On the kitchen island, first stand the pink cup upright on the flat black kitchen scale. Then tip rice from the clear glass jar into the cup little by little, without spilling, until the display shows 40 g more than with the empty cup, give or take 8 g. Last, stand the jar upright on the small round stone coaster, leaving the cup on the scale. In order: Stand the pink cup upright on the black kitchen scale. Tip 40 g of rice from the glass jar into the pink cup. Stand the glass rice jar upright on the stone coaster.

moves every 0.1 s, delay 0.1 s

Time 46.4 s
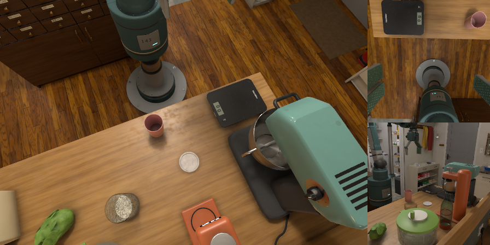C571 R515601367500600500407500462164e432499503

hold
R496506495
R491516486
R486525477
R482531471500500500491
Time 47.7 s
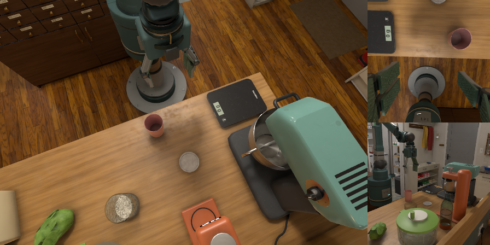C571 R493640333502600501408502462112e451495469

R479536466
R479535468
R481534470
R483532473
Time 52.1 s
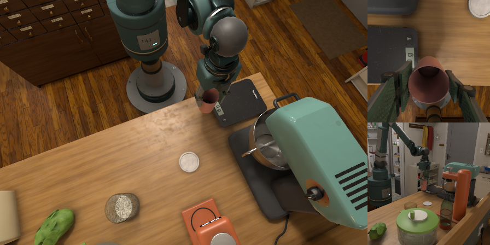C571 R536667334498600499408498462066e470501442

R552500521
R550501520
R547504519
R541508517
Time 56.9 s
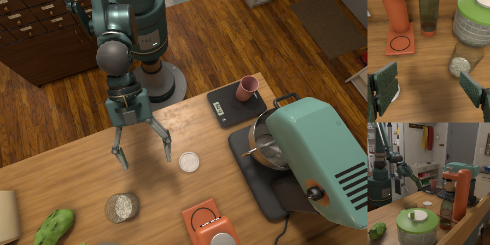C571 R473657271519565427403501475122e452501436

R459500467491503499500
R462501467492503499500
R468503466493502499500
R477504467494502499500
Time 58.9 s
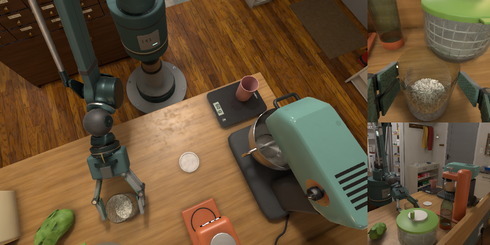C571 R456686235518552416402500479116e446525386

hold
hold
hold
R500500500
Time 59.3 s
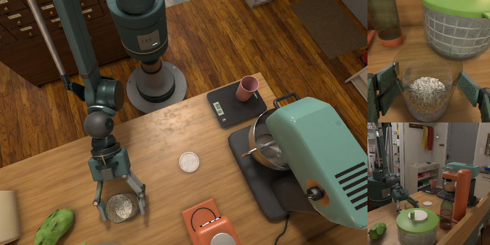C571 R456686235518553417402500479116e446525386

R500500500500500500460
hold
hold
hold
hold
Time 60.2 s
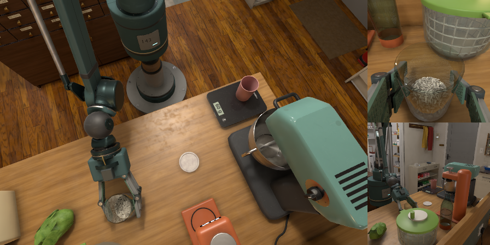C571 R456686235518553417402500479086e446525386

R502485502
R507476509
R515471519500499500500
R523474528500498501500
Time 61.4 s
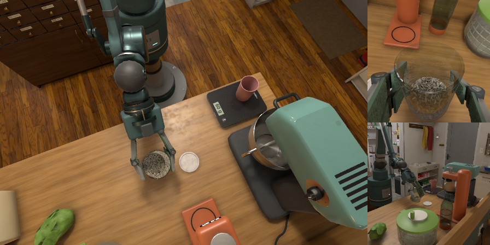C571 R487669273516570431411480459086e457503427

R532494537506490513500
R532495537506490514500
R531494537506490513500
R532494537506491514500
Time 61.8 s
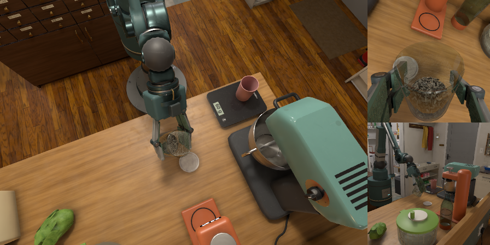C571 R501666290508579439424465445086e460500441

R531494537505491514500
R532494537505490514500
R531494537505490514500
R532495536504491514500
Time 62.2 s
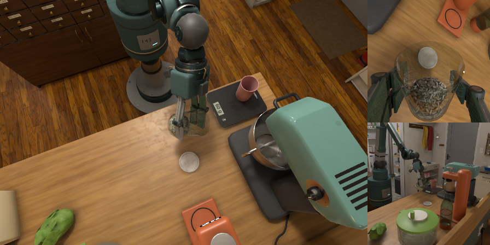C571 R515663306497583444442453434086e462498451

R532494537503491515500
R533494538503491515500
R533494538503492515500
R533494538503493515500
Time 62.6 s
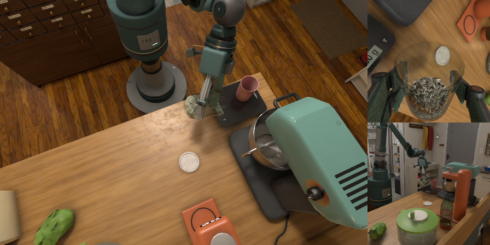C571 R529660324483582445463443427086e466498455

R534495538503494515500
R533496536502494515500
R531497533502495515500
R528500528502497513500
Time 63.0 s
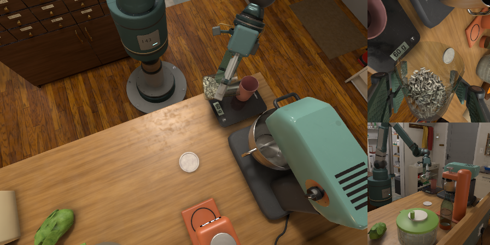C571 R542658340469576443485437424086e474499455

R525503521502499510500
R517504513502500507500
R508503505
hold
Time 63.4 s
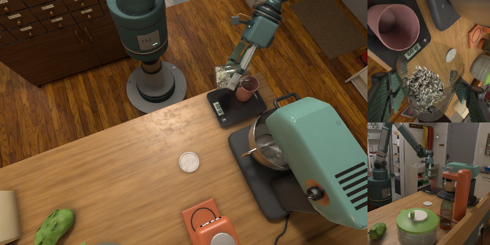C571 R550659346461573443492436423086e483501452

hold
R501499500500500500500
hold
hold
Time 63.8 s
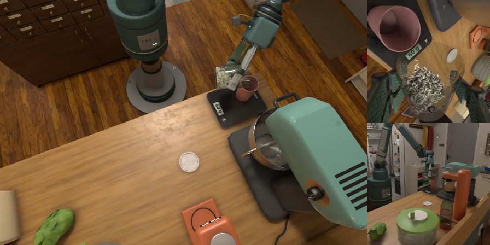C571 R550659346461573444492437423086e483501452

hold
hold
R502499500500500507500
R505498500500500514500
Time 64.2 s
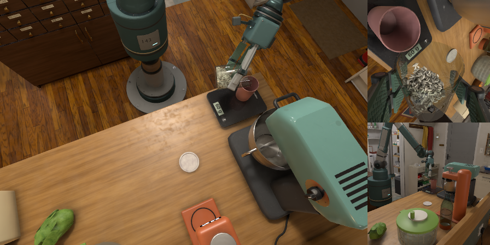C571 R550659346459572444495436423086e485502451

R507498500499501517500
R506497500499501517500
R507496500500501517500
R505495500500501516500
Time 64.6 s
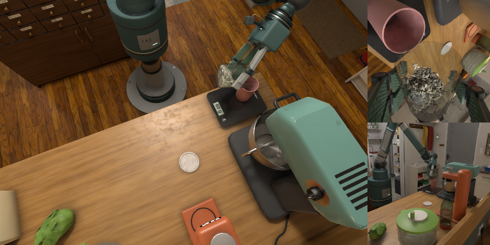C571 R553658346443559443511436424086e500508445

R500494500499501512500
R496494501499500508500
R505498500500500504500
R514503501
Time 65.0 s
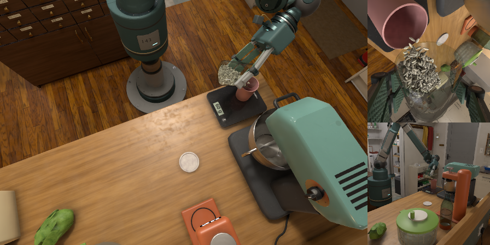C571 R554656346436550442519437424086e507511443

R504501500
R489496500
R496498500
R511502500
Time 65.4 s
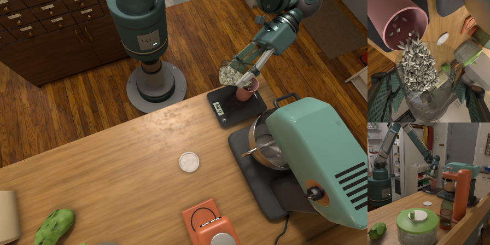C571 R554656346436551443518438424086e507511443

R504500500
R489496500
R496498500
R511502500
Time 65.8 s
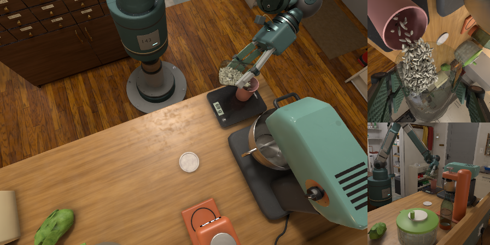C571 R554656346436551443518437424086e507511443

R504501500
R489497500
R496498500
R511502501
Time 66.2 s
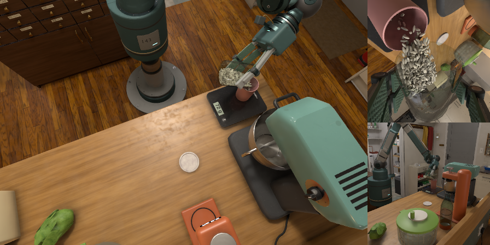C571 R554656346436551443518437424086e507511443

R504501500
R489497500
R496498500
R512502501
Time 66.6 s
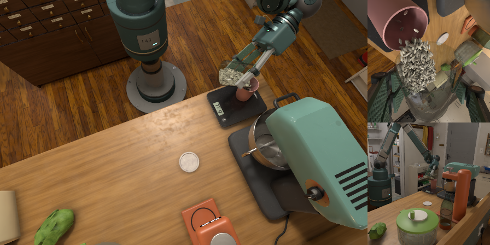C571 R554656346436551443518437424086e507511443

R509502500
R497498500
R493497500
hold
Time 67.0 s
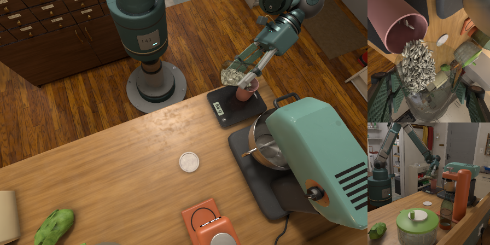C571 R555657346435550443518438424086e508511443

hold
hold
hold
R495498500
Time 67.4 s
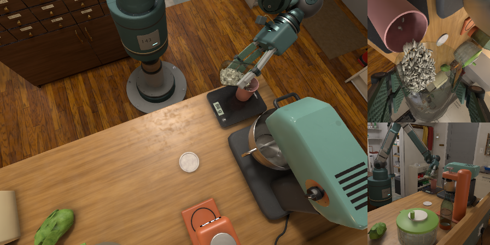C571 R555657346435550443518438424086e508511443

R493498500
R503500500
R514503500
R504500500
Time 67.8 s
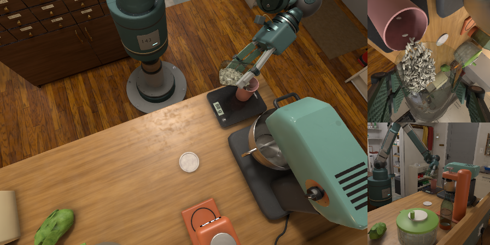C571 R556657346435550443519437424086e508512442

R489497500
R496498501
R512502501
R509502500
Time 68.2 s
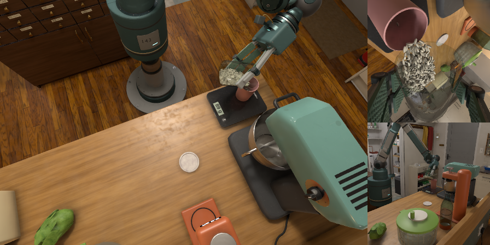C571 R556657346435550443519437424086e508511443

R496499499
R493497500
hold
hold
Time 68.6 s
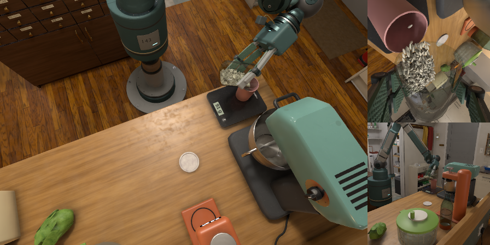C571 R555657346435550443518438424086e507511443

hold
hold
R495499500
R493498500
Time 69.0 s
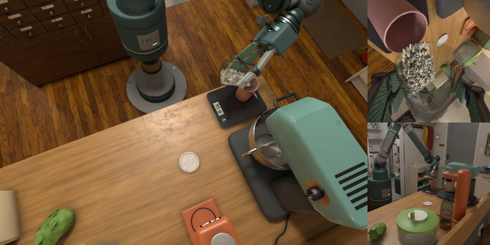C571 R554657346435550443518438424086e507511443

R503500500
R514502501
R504500500
R488497500
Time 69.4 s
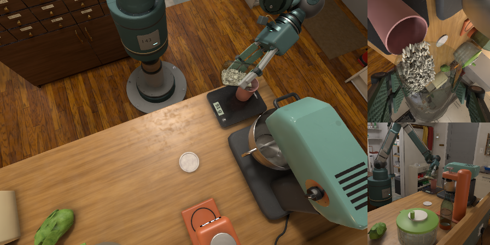C571 R556657346435550443519438424086e509512442

R496499500
R512502501
R509502500
R496498500
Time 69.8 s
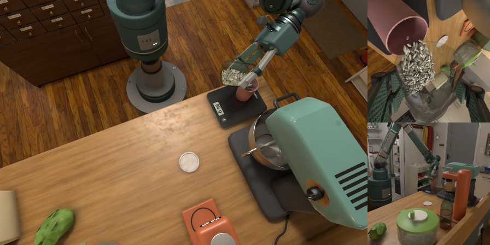C571 R556657346435550443519437424086e509512442

R493497500
hold
R500500500
hold
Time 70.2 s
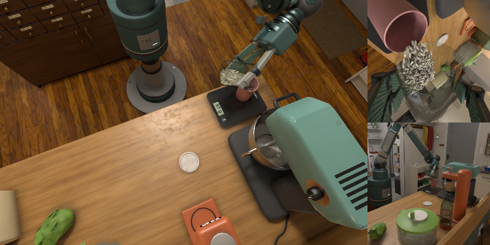C571 R555657346435550443518438424086e508511443

hold
hold
hold
hold
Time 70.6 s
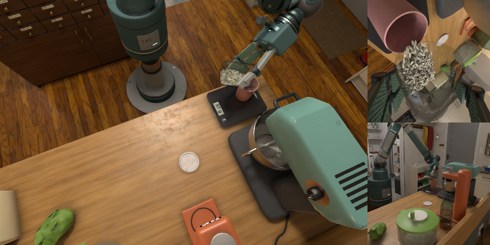C571 R555657346435550443518438424086e508511443

R498501500500500495500
R495504500501500489500
R493504500501500485500
R493504500501499482500
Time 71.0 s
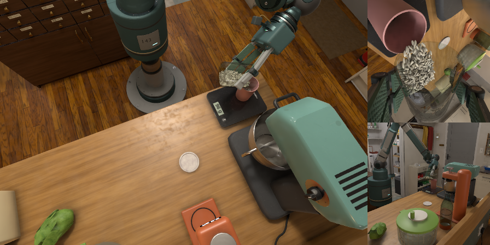C571 R553658346442559444509436424086e500508445

R492502501501499482500
R491500499500499482500
R490498494500499482500
R487498490500499482500
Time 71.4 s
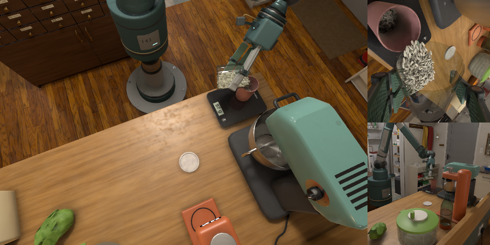C571 R549659345461573444492437423086e483501452

R486500484500499481500
R486501478500499481500
R485503474500499482500
R485504473500498483500
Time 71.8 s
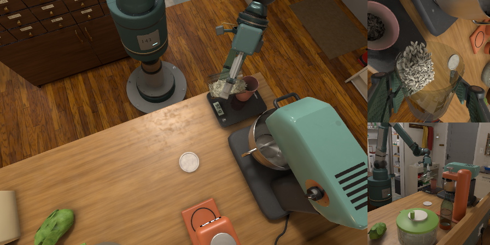C571 R543660335484583446475443421086e468498457

R485505473499498483500
R486505473499499482500
R486505473500499482500
R486505473500499483500
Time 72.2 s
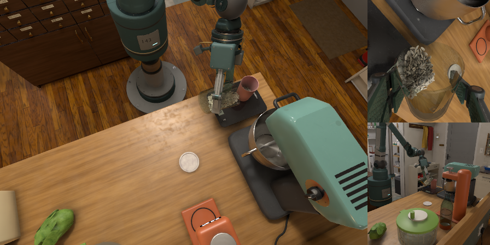C571 R537663323509584447462454420086e462497457

R486505473500499483500
R486506473500500483500
R485506472501500483500
R486506472501499484500
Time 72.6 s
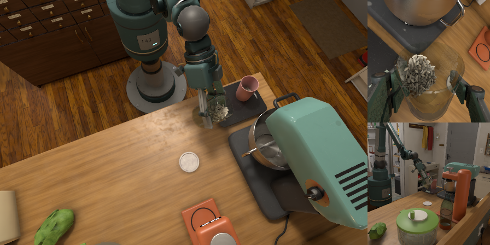C571 R531665311532579449452467419086e461498450

R486505472501499484500
R486505473501500483500
R486506473502500483500
R486506472502499484500
